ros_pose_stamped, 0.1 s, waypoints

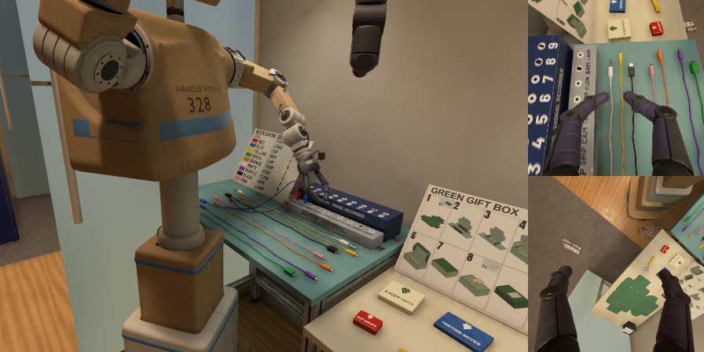R 417 -397 1373, 0 0 -100, 0 100 0, 126, tips 0 -74 146, 0 74 147. L 348 319 981, 49 -32 -81, -55 -83 -1, 21, tips 0 19 146, 0 -18 147. Base. Camera 413 -678 1352, -25 92 -29, 96 27 3
right_pose: {position: {x: 0.4170, y: -0.3969, z: 1.3726}, orientation: {x: 0.000, y: -1.000, z: 0.000, w: 0.001}}
right_gripper: {position: 0.1261}
right_thumb: {thumb_x: 0.0000, thumb_y: -0.0744, thumb_z: 0.1461}
right_index: {index_x: 0.0000, index_y: 0.0736, index_z: 0.1467}
left_pose: {position: {x: 0.3480, y: 0.3186, z: 0.9808}, orientation: {x: 0.910, y: -0.277, z: 0.298, w: 0.085}}
left_gripper: {position: 0.0205}
left_thumb: {thumb_x: 0.0000, thumb_y: 0.0190, thumb_z: 0.1457}
left_index: {index_x: 0.0000, index_y: -0.0182, index_z: 0.1469}
base: {forward: 0.0000, left: 0.0000, turn_left: 0.000}

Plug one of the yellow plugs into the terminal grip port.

right_pose: {position: {x: 0.4176, y: -0.3978, z: 1.3721}, orientation: {x: 0.000, y: -1.000, z: -0.001, w: 0.001}}
left_pose: {position: {x: 0.3679, y: 0.2786, z: 0.9632}, orientation: {x: 0.878, y: -0.137, z: 0.454, w: 0.071}}
left_gripper: {position: 0.0207}
left_index: {index_x: 0.0000, index_y: -0.0181, index_z: 0.1469}
base: {forward: 0.0004, left: 0.0000, turn_left: -0.001}
